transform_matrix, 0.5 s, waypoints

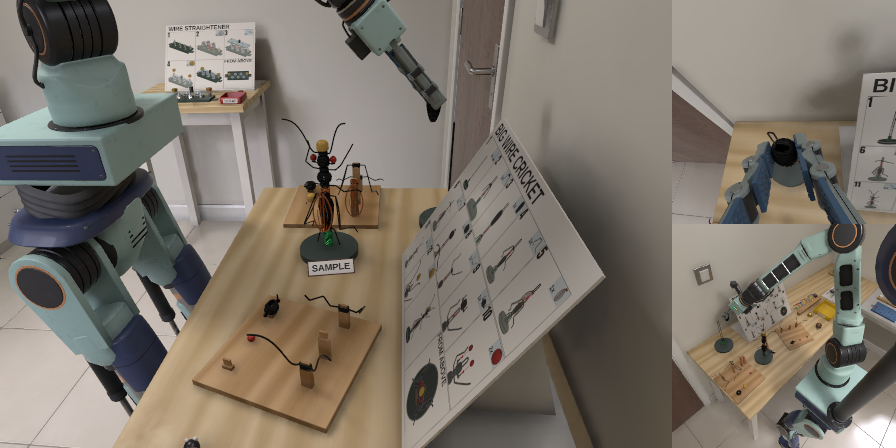R 589 102 281, 62 18 -76, 27 -96 0, 26. Base. Camera 532 -727 489, -12 86 -49, 99 12 -5
matrix: 0.736 0.273 0.620 0.589 0.207 -0.962 0.179 0.102 0.645 -0.004 -0.764 0.281; gripper: 0.026
base: 0.000 0.000 0.000

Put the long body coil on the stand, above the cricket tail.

matrix: 0.727 0.297 0.619 0.626 0.226 -0.955 0.193 0.131 0.648 -0.001 -0.762 0.278; gripper: 0.000
